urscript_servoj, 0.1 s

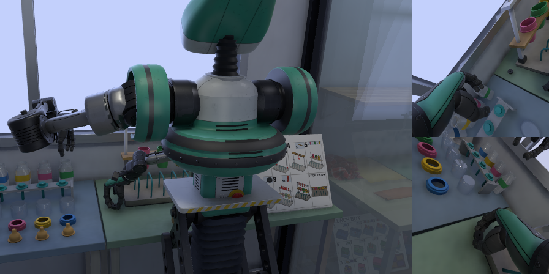R joints 50 -11 -90 57 23 -46 47, 410 240 10, 0 1 -100, 76 64 1, 20, tips 15 28 124, 24 61 126, 6 65 126, -10 40 62, -21 39 56. L joints 42 65 -41 82 84 -55 -21, 541 401 188, -1 -1 -100, -90 43 0, 44, tips 15 -17 124, 24 -76 125, 6 -76 125, -10 -40 67, -21 -39 60. Torso joints 355. Base. Camera -945 391 724, 89 -33 -31, -32 -94 6
servoj([0.8732, -0.1995, -1.5720, 0.9891, 0.4062, -0.8045, 0.8237]) # right
rq_move(201) # right
set_thumb([0.015, 0.028, 0.124]) # right
set_index([0.024, 0.061, 0.126]) # right
set_middle([0.006, 0.065, 0.126]) # right
set_ring([-0.010, 0.040, 0.062]) # right
set_little([-0.021, 0.039, 0.056]) # right
servoj([0.7250, 1.1372, -0.7071, 1.4250, 1.4699, -0.9514, -0.3740]) # left
rq_move(138) # left
set_thumb([0.015, -0.017, 0.124]) # left
set_index([0.024, -0.076, 0.125]) # left
set_middle([0.006, -0.076, 0.125]) # left
set_ring([-0.010, -0.040, 0.067]) # left
set_little([-0.021, -0.039, 0.060]) # left
set_torso([0.355])
set_base([0.000, 0.000, 0.0000])

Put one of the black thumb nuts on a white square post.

servoj([0.8741, -0.1946, -1.5714, 0.9970, 0.4062, -0.8077, 0.8243]) # right
rq_move(241) # right
set_thumb([0.016, 0.037, 0.122]) # right
set_index([0.023, 0.055, 0.125]) # right
set_middle([0.006, 0.060, 0.123]) # right
set_ring([-0.010, 0.040, 0.059]) # right
set_little([-0.021, 0.039, 0.054]) # right
set_index([0.024, -0.076, 0.126]) # left
set_middle([0.006, -0.077, 0.125]) # left
set_ring([-0.010, -0.040, 0.066]) # left
set_little([-0.021, -0.039, 0.059]) # left
set_base([0.000, 0.000, -0.0001])
